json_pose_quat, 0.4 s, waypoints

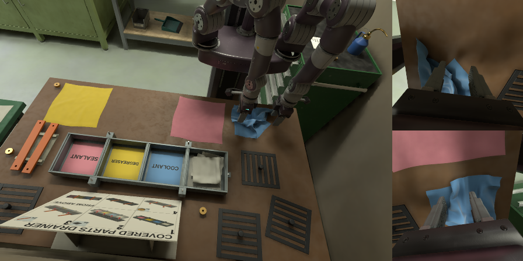R 303 20 59, 0 1 -100, -100 1 0, 48. L 299 191 59, 0 0 -100, 100 0 0, 49. Base. Camera 892 -208 812, -53 2 -85, -9 99 8
{"right": {"position": [0.303, 0.020, 0.059], "rotation": [0.003, -0.704, 0.711, 0.002], "gripper": 0.048}, "left": {"position": [0.299, 0.191, 0.059], "rotation": [0.000, 0.707, 0.707, 0.001], "gripper": 0.049}, "base": [0.000, 0.000, 0.000]}

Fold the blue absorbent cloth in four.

{"right": {"position": [0.299, 0.019, 0.059], "rotation": [0.004, -0.707, 0.707, 0.002]}, "left": {"position": [0.295, 0.191, 0.061], "rotation": [0.000, 0.705, 0.709, 0.000]}, "base": [-0.066, 0.000, -0.002]}
